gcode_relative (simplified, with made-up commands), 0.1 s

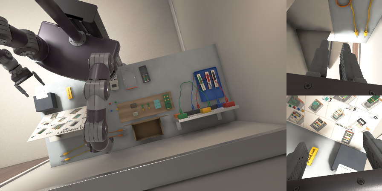R 264 -194 288, 53 57 -63, 82 -52 23, 94. L 490 161 175, 18 -62 -76, 96 28 0, 23. Base. Camera 226 430 1396, -8 -1 -100, -27 96 1

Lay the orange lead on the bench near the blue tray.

T2 G91 G1 X-2.1 Y-0.1 Z-19.3 A0.3 B0.5 C-1.5 S23.0
